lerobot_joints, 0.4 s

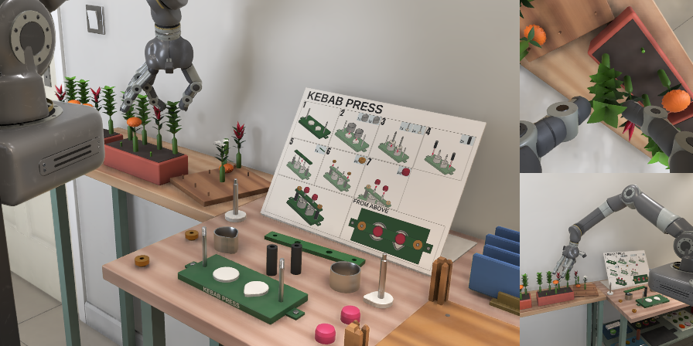R joints 0 53 23 77 -34 46 -104, 759 201 196, 22 13 -97, -50 86 0, 30, tips 0 -28 176, 30 112 166, 0 25 178, -30 112 167. Torso joints 934. Camera -544 -671 583, 85 41 -34, 44 -90 1
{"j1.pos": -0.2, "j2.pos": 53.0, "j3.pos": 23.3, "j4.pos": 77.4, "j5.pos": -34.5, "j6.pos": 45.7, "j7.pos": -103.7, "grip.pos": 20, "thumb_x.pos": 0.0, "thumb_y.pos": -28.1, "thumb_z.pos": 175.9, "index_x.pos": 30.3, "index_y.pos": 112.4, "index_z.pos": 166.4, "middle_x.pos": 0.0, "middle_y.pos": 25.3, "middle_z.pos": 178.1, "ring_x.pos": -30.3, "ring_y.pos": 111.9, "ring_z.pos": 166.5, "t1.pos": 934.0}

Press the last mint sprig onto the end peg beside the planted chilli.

{"j1.pos": -0.5, "j2.pos": 54.1, "j3.pos": 23.0, "j4.pos": 77.1, "j5.pos": -34.6, "j6.pos": 44.7, "j7.pos": -103.2, "grip.pos": 10, "thumb_x.pos": 0.0, "thumb_y.pos": -15.7, "thumb_z.pos": 172.2, "index_x.pos": 30.3, "index_y.pos": 99.6, "index_z.pos": 174.6, "middle_x.pos": 0.0, "middle_y.pos": 5.8, "middle_z.pos": 171.4, "ring_x.pos": -30.3, "ring_y.pos": 99.3, "ring_z.pos": 173.6, "t1.pos": 933.9}
